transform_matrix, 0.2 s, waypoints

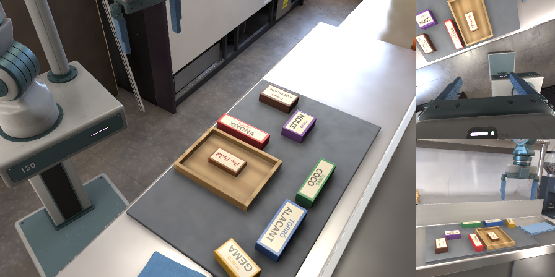R 331 245 299, 0 0 -100, 0 -100 0, 110. Camera 911 -83 680, -54 44 -72, 64 77 -1
matrix: 1.000 0.000 0.000 0.331 0.000 -1.000 0.000 0.245 0.000 0.000 -1.000 0.299; gripper: 0.110

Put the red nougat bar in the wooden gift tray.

gripper: 0.070
